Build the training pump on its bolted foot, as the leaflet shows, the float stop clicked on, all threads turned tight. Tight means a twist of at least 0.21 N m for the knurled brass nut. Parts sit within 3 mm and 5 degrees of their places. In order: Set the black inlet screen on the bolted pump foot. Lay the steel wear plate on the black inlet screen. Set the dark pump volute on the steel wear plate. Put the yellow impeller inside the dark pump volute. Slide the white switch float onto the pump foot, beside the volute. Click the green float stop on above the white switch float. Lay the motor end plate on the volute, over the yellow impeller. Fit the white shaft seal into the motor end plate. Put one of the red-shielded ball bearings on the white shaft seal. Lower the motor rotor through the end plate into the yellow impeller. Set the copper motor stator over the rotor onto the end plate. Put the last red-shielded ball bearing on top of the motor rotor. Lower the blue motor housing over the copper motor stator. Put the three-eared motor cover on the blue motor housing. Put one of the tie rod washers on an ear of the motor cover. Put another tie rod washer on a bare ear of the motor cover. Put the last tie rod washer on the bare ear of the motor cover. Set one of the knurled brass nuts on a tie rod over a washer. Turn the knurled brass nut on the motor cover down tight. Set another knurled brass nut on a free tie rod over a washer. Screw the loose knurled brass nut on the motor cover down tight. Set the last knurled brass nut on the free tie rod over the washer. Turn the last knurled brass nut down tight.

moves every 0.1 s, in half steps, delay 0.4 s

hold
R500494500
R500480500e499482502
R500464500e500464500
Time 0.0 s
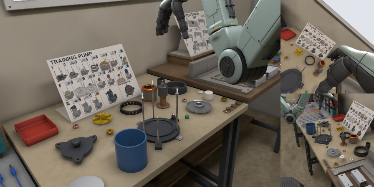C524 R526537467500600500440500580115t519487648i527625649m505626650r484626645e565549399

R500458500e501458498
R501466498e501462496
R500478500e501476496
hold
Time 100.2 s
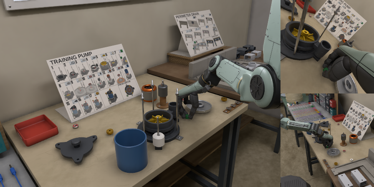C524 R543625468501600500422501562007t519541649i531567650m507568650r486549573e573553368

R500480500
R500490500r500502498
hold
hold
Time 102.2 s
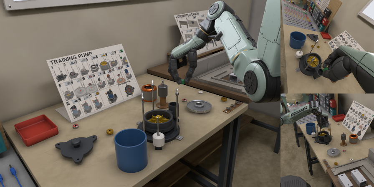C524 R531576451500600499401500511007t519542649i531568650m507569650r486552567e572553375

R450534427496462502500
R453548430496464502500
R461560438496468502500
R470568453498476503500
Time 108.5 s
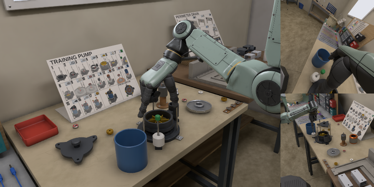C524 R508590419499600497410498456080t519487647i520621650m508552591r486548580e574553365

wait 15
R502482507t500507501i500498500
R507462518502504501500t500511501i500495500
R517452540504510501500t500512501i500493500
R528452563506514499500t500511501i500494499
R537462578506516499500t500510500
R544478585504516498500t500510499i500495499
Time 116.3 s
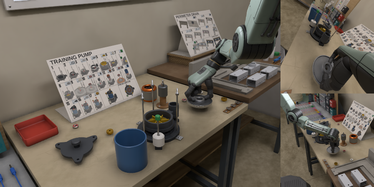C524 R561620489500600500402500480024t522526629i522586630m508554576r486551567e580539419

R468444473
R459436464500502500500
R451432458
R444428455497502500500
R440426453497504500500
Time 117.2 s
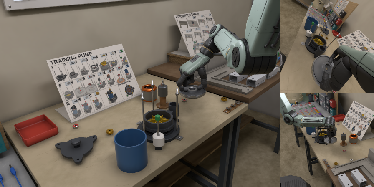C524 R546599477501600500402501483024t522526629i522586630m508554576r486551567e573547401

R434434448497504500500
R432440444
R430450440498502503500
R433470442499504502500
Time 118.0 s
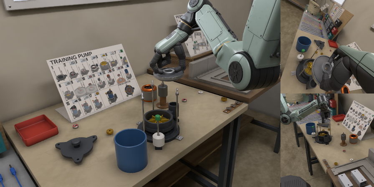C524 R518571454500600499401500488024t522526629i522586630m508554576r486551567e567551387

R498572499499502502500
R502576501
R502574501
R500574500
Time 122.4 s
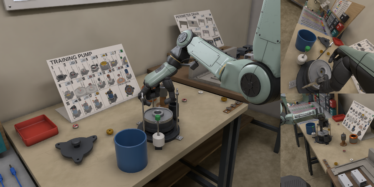C524 R510597446499600500401499489031t521522629i522591630m508554583r486548575e570553376

R518458526500506500500i500495500
R534484545503512500500t500503500i500496500
R548508563504516501500t500501499i500499499
R557524575506520499500t501506498i501494498m500500498r500500498
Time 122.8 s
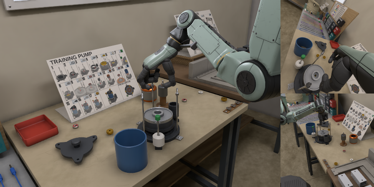C524 R510581447499600500401499489027t522524629i522588630m508552589r486548579e568552380

R559530582508522499500t500501500i500499500m500500501r500500501
R559534582508522499500t500501500i500498500m499500500r500500501
R560536580508522499500t500499501i500502501m500500501
R560538580510522497500
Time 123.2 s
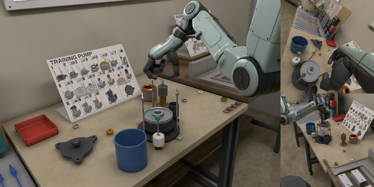C524 R518579458499600502400499499021t522528629i523584630m508552589r486548579e569552385

R560538580510522497500
R559538582510522497500
R559538582509522494500
R559538582509522494500
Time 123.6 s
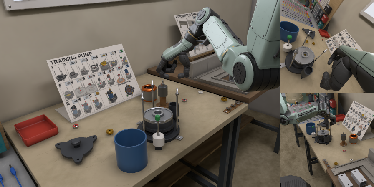C524 R531586476500600507401499516019t522529629i523582630m508552589r486548580e571551390

R559538582510522497500
R559538582510520497500
R557538580509520494500
R557538580509522494500
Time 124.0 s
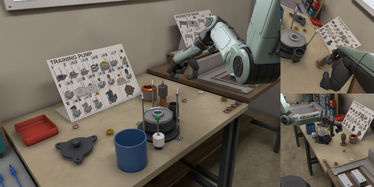C524 R545595494504599512405500532019t522529629i523583630m508552590r486548580e574548398

R557540580509522494500
R559542579509522494500
R552544571508520496500
R541548556506514495500
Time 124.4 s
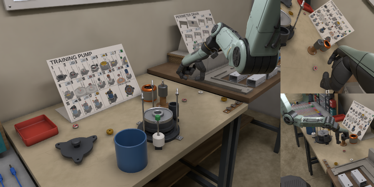C524 R558603512508598516411500546019t522529629i523583630m508552590r486548580e577544409

R529548542506510495500
R516538525
R506528509503504500500
R499518502
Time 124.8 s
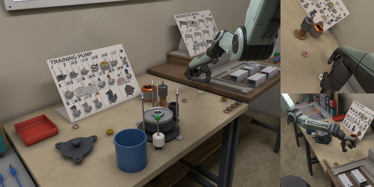C524 R570613528513597519419500559019t522529629i523583630m508552590r486548580e580537422

R498510499501500498500
R500504500
R500504500
hold
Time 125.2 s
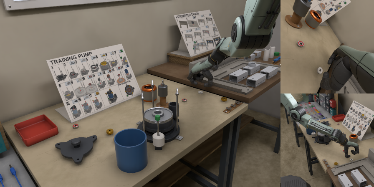C524 R573621533515597519422500562019t522529629i523583630m508552590r486548580e581533427

hold
hold
R500514500
R500528500
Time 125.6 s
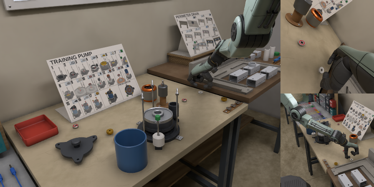C524 R573622533516597520422500562019t522529629i523583630m508552590r486548580e581533428

R498530499
R500524500
R500518500
R501512498
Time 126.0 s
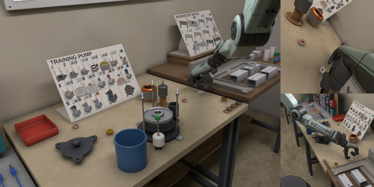C524 R573625533516597520422500562019t522529629i523583630m508552590r486548580e581531430

R500506497
hold
hold
Rt500502500i500499500
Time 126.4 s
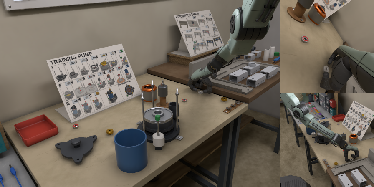C524 R573629533516597520422500562019t522529629i523583630m508552590r486548580e582527434

Rt500505500i500495501
R500500500
Rt500504500i500495500
Ri501494500
Ri501494500
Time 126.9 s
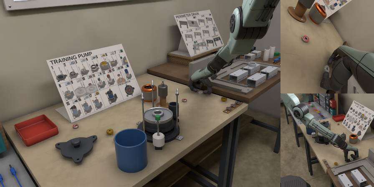C524 R573630533516597520422500562016t522531629i523581630m508552590r486548580e582527434

Rt500502500i501495500
Rt500500499i500499499
Rt500502498i500497498m500500498r500500498
Rm500499496r500500496
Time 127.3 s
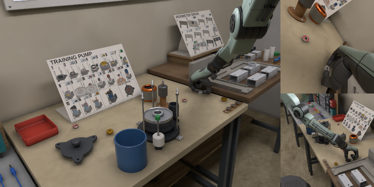C524 R573630533516597520422500562009t522535629i524574631m508552590r486548580e582527434

Rt501505498i501496498
Ri501495498m500500496r500500496
R500498500m500500496r500500497
R499492502t500502499i500496499m500500496r500500497
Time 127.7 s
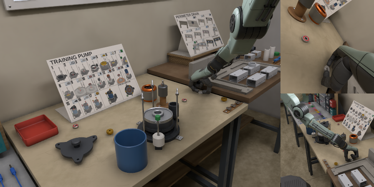C524 R573630533516597520422500562009t522535629i524574631m508552588r486548578e582527434

R499486502m500500497r500501497
R500480500m500501498
R501478498r500501499
R500476500
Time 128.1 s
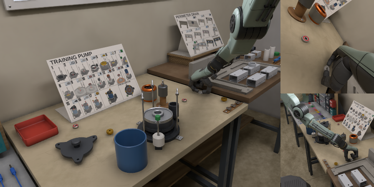C524 R573629533516597520422500562008t523535629i524574631m508552582r487548573e582528433

R500480500
R500488500
hold
hold
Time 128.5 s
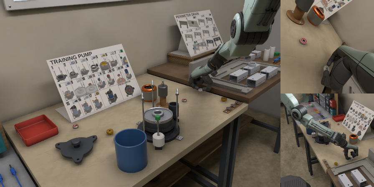C524 R573624533516597520422500562009t523535629i524574631m508553580r486549571e581532429

R490486490500502500500
R481472476500506500500
R473466462500508500500i501496498
R470464457500508500500t500503498r500501500
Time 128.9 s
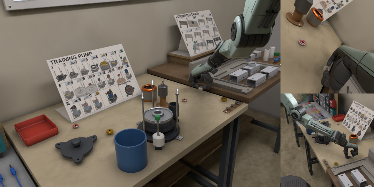C524 R573623533516597520422500562009t523535629i524574631m508553580r486549571e581533428

R468464456500508500500t500504498i501495497m500501498r500501499
R462460451500510500500i501494497m500501497r500501498
R458456443500512500500t500505498r500501497
R452454434500514500500t500506497i501493497m500500498
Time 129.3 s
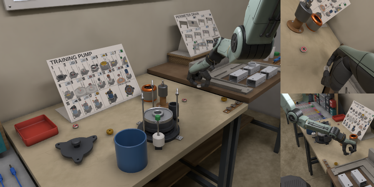C524 R568616526517597519425500566009t523535629i524574631m508553580r486550571e577541415

R447454428500514500500r500501498
R443456425500514500500m500500499
R443458425499516502500
R444460425499516502500
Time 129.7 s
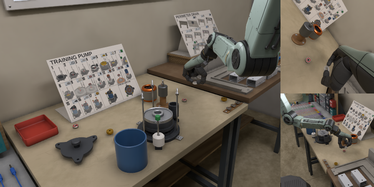C524 R559606514519597518431499573009t522535629i524574631m508554577r486551569e573548398

R444462425500514500500
R442462424500514500500
R442460424499516502500
R443460422499516502500
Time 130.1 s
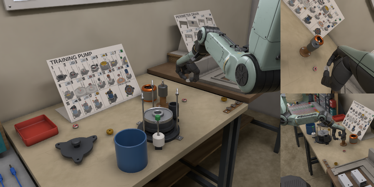C524 R547596497520597517440498580009t522535629i524574631m508554576r486552567e571552382

R445462424500516500500
R444462425498516499500
R442462424497514500500
R440464423499514502500
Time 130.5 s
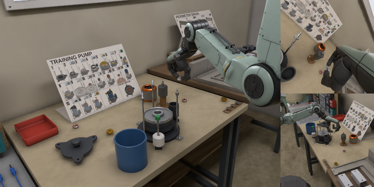C524 R535588480521597515450497587009t522535629i524574631m508554576r486552567e572553370

R443466422500516500500
R445470426498516499500
R447478430497514500500
R458500446497510500500
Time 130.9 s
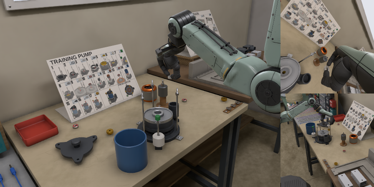C524 R523579464523596513461497592009t522535629i524574631m508554576r486552567e574553366

R472524467498506499500
R486548482497504500500
R495562494
R500570500
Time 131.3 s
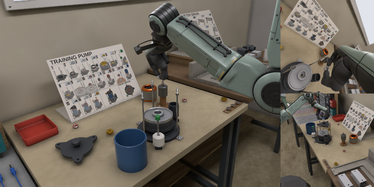C524 R512575449524596511471496595009t522535629i524574631m508554576r486552567e574553366

R500572500
R501572498
R501570498
R500556500
